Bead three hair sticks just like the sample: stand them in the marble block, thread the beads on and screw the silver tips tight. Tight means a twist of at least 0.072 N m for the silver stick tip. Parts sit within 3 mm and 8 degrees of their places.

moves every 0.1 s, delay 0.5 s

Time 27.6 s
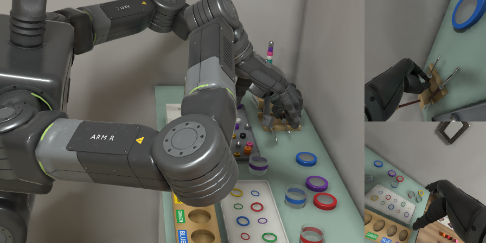C529 R541636497500600500600500508096t515488623i521606624m504606625r487607622l472604602e509611420 L575695620494579561401500490000t515461625i516444626m507456566r490459560l478460554e490625625

L473484498479500498500
L474486498479499498500
L474487498478499498500
L474488499478499498500
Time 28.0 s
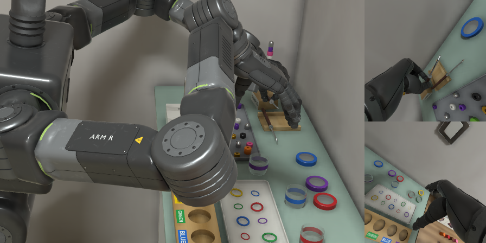C529 R541636498500600500600500508096t515488623i521606624m504606625r487607622l472604602e509612420 L563683618497592540401502489000t515461625i516444626m507456566r490459560l478460554e474621638

L474490499479500498500
L474491499479499498500
L474491498479499498500
L473492499478499498500
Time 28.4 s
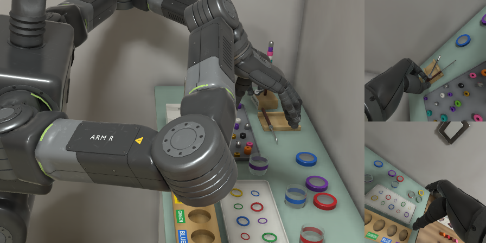C529 R541636498500600500600500508096t515488623i521606624m504606625r487607622l472604602e509612420 L553679616500599512401502488000t515461625i516444626m507456566r490459560l478460554e459622646

L473493498479500498500
L472494498479500498500
L472494497479500498500
L470494498478499498500
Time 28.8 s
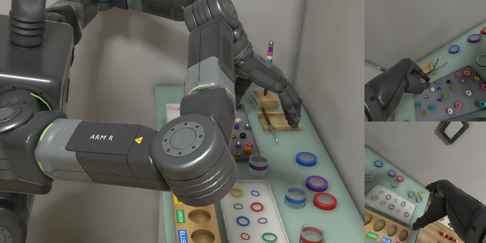C529 R541636498500600500600500508096t515488623i521606624m504606625r487607622l472604602e509612420 L543675614504598483401502486000t515461625i516444626m507456566r490459560l478460554e443626650

L467495497478499498500
L462497496479500498500
Re500500501 L458498495480500498500e453515491
L457500494483500498500e453518488
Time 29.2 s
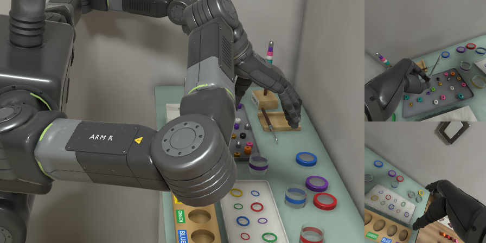C529 R541636498500600500600500508096t515488623i521606624m504606625r487607622l472604602e509612420 L532673613507589456401501486000t515461625i516444626m507456566r490459560l478460554e428630651

L459503493487500499500
L471508495493500500500
L484509497497500500500
L495507498t502492498r500499499
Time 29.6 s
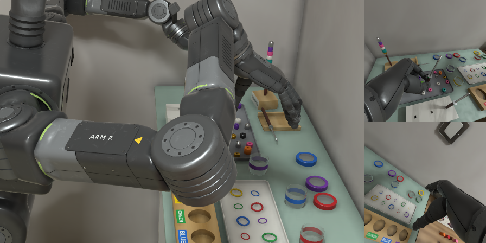C529 R541636498500600500600500508096t515488623i521606624m504606625r487607622l472604602e509612420 L518671610511573433401500484000t515461625i516444626m507456566r490459560l478460554e411634649

hold
hold
hold
hold
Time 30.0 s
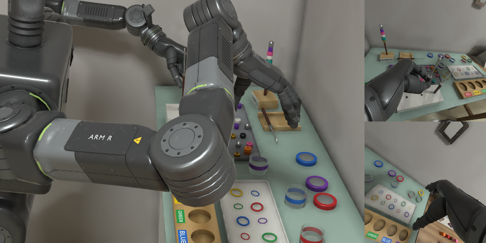C529 R541635497500600500600500508096t515488623i521606624m504606625r487607622l472604602e509612420 L506674608512564424401500484000t515461625i516444626m507456566r490459560l478460554e398639645

L500500499500501501500
L501502498501501502500
L501503498
L500504499
L499504499
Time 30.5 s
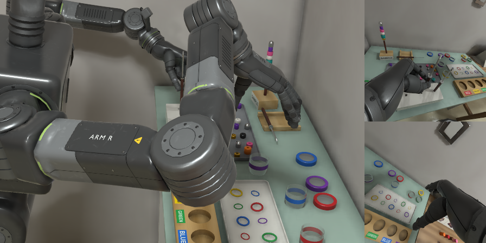C529 R541636498500600500600500508096t515488623i521606624m504606625r487607622l472604602e509612420 L506674608512564424401500484000t515461625i516444626m507456566r490458559l478460554e398639645

L499506499
L500509499
L500513499
L500515500
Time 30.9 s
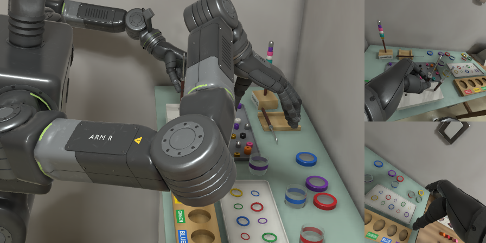C529 R541636498500600500600500508096t515488623i521606624m504606625r487607622l472604602e509612420 L506676608510565425401498485000t515461625i516443626m507456566r490458559l478460554e399639645

L500515499
L500511499
L500507499
hold
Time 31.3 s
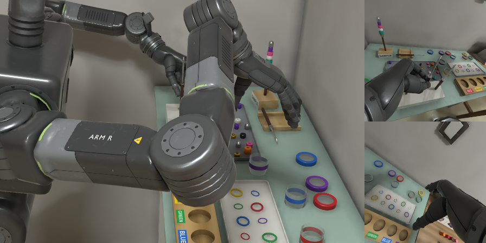C529 R541636498500600500600500508096t515488623i521606624m504606625r487607622l472604602e509612420 L506680608510565425401498485000t515461625i516444626m507456566r490458559l478460554e400639645

hold
L499499499
hold
hold
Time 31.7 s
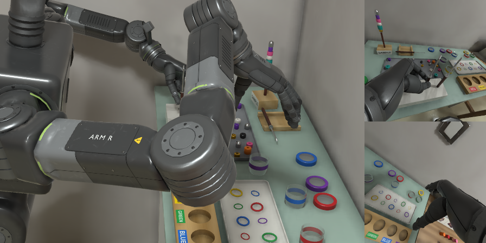C529 R541636498500600500600500508096t515488623i521606624m504606625r487607622l472604602e509612420 L506685608510565424401498485000t515461625i516443626m507456566r490458559l478460554e401639646

hold
Lt501494498i501506498
L500500499t500498499i500502499
Lt500501500i500499500
Lt500501500i500499500
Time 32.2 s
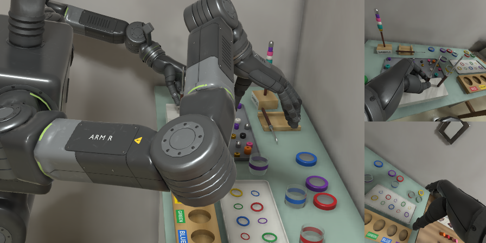C529 R541636498500600500600500508096t515488623i521606624m504606625r487607622l472604602e509612420 L506685608510565425401498485000t515461625i516443626m507456566r490458559l478460554e401639646

Lt500502500i500498500
Lt500502500i499498500
Lt500506500i499495500m500500501r500500501l500500501
Lt500509500i499492500m500501503r500502503l501501502
Lt500507499i499495499m500501504r500501504l501501504
Lt500503499m500501504r500501505l500501504
Lm499501504l500500503
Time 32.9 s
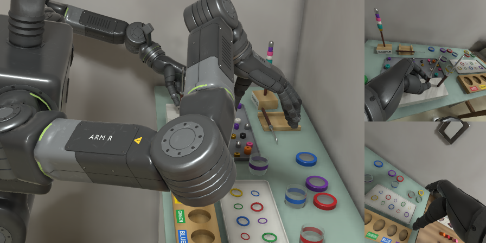C529 R541636498500600500600500508096t515488623i521606624m504606625r487607622l472604602e509612420 L506685608510565425401498485000t515463625i516442626m507456566r490458559l478460554e401639646

L500499499m499500502
Lm500500502r500500501
Lm500499502r500500501
Ll500500501
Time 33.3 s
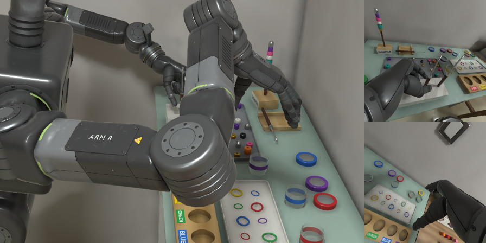C529 R541636498500600500600500508096t515488623i521606624m504606625r487607622l472604602e509612420 L506685608510565425401498485010t515471625i515435625m507457570r490459562l479461557e401639646

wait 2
L499498504
L499496511
L500493524503500500500
L503491532506500501500i500501500
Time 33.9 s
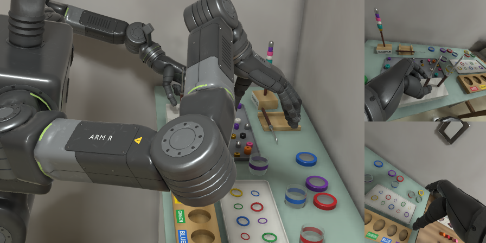C529 R541636498500600500600500508096t515488623i521606624m504606625r487607622l472604602e509612420 L506686608510565425401498485011t515471624i515435625m506456574r490459566l478461560e401639646

L511491534512500501500t501496499i501503499m500500499r500500499l501500499
L519492530516501502500t500499500i500501500m500500501r500501500l501500500
L526493520520501502500t500497500i500502500m500500499r499500500l500500499
L528495512521501502500t500496499i500503499m500500497r500500497l500500498
L529496505521500502500i500504499l500500497
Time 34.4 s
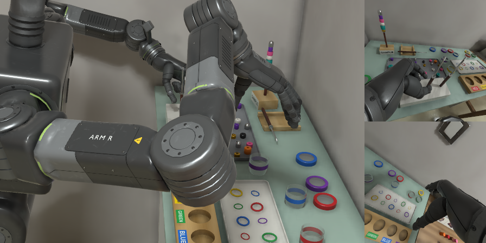C529 R541636498500600500600500508096t515488623i521606624m504606625r487607622l472604602e509612420 L506684614510567426401499485011t515471624i515435625m506456574r490459566l478461560e401639646

L528497502521500502500t500503501i500498501m500500502r500500501l500500501
L526498498522500502500m500500502r500500502l500500502
L525499496522501502500m500500502r500500502
L524500495522501502500m500500501r500500501
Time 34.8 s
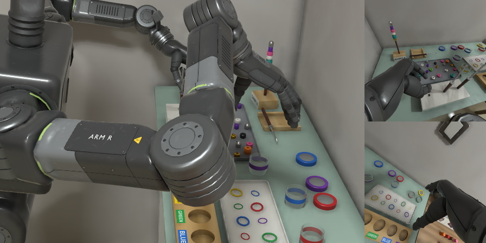C529 R541636498500600500600500508096t515488623i521606624m504606625r487607622l472604602e509612420 L512682625508579439401499485008t515469624i515436625m506457574r490460566l479461559e407636648

L524500495521501502500
L524500494521501502500
L523500493521501502500e538492498
L523502492522501501500e540489495
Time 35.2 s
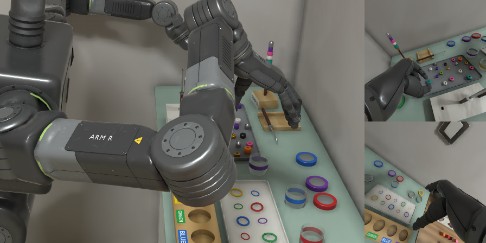C529 R541636498500600500600500508096t515488623i521606624m504606625r487607622l472604602e509612420 L524682628504595468401499486009t515470625i516436626m506457573r490460565l479461559e422631651

L524502491522501501500
L524503490522500502500
L524504490521500502500
L526504490521501502500
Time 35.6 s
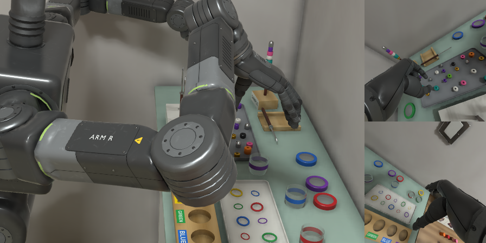C529 R541636498500600500600500508096t515488623i521606624m504606625r487607622l472604602e509612420 L534683627500600495401499487009t515471625i516436626m506457574r490460566l479461559e437629651

L527505489521501502500
L531507487522501502500
L533509486521501502500e552497469
L535512485517501501500
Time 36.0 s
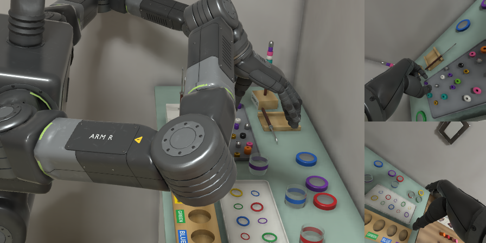C529 R541636498500600500600500508096t515488623i521606624m504606625r487607622l472604602e509612420 L544684626497597524401500488009t515471625i516436626m506457574r490460566l479461559e454625648

L534513486513500501500
L523514489508500500500
L512512494
hold
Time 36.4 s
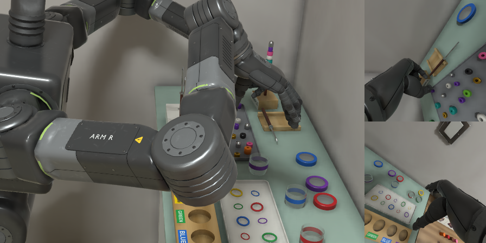C529 R541636498500600500600500508096t515488623i521606624m504606625r487607622l472604602e509612420 L556687623494586551401500489009t515471625i516436626m506457574r490460566l479461559e474624638

L500502500
hold
hold
hold
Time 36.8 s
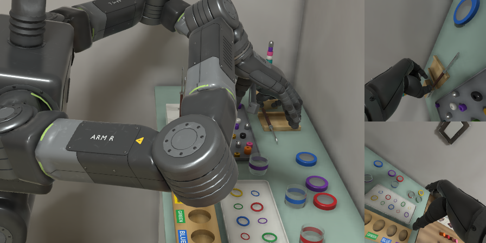C529 R541636497500600500600500508096t515488623i521606624m504606625r487607622l472604602e509612420 L567692619493577564401500489009t515471625i516436626m506457574r490460566l479461559e486627629

L499503499
L499509499
L499517499500501501500
L499521500t500496500i500504500
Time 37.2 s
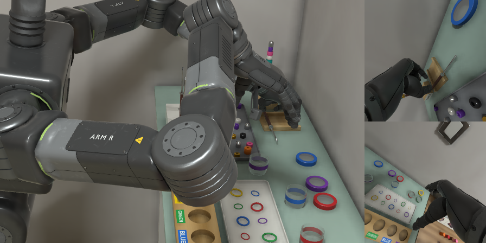C529 R541636498500600500600500508096t515488623i521606624m504606625r487607622l472604602e509612420 L568693619493577564401500489009t515471625i516436626m506457574r490460566l479461559e486627629

L499519500t500494500i500506500
L499513500t500494500i500506500e503504497
L499505499t500494500i501506500
Lt500494500i501506500
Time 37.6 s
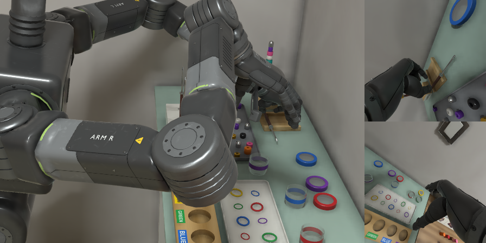C529 R541636497500600500600500508096t515488623i521606624m504606625r487607622l472604602e509612420 L568696619493577564401500489009t515471625i516436626m506457574r490460566l479461559e487629628

Lt500494500i501506500
L499499500t500497499i500504499
L499499500t501494497i501508497m500500497r500500498l500500498
Li501507497r500500497l501500497
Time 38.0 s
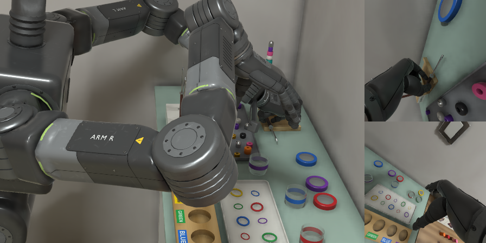C529 R541636497500600500600500508096t515488623i521606624m504606625r487607622l472604602e509612420 L568703619493577564400499490001t515465625i516441626m506457574r490460566l479461559e488631627

Li501503498m500500497r500500497
Li500502498m500500497r500500497l501499498
Lm500500497r500500497l500500498
hold
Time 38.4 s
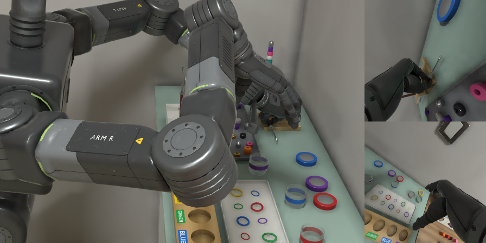C529 R541636497500600500600500508096t515488623i521606624m504606625r487607622l472604602e509612420 L568703619493577564400500490000t515463625i516445626m506457574r490460566l479461559e488631627

Lt501493498i501505498m500500497r500499498l500499498
L499496500
L499490499
L496480500499500499500
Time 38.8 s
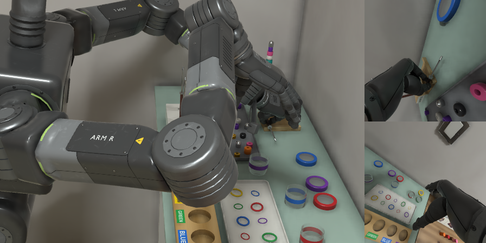C529 R541636497500600500600500508096t515488623i521606624m504606625r487607622l472604602e509612420 L568703619493577564400499490000t515464625i516446626m507456570r490460562l479460556e488631627

L491469500496500499500
L483463502490500499500
L476462503485500498500
L472469505481499498500e460488529
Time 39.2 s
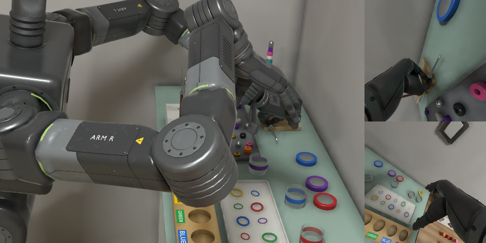C529 R541636497500600500600500508096t515488623i521606624m504606625r487607622l472604602e509612420 L568703619493577564400499490000t515462624i516444626m507456567r490459560l479459554e488631627

L472475505479499498500e459491526
L474481504479499498500
L475484504479500498500
L477486504479500498500
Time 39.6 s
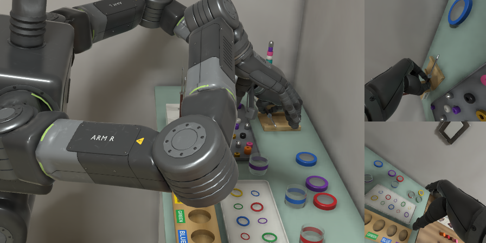C529 R541636497500600500600500508096t515488623i521606624m504606625r487607622l472604602e509612420 L564691619495582557400500490000t515462624i516444626m507456566r490459559l479459554e478626635

L477487504479499498500
L477488504479499498500
L477489504479499498500
L478490504479499498500
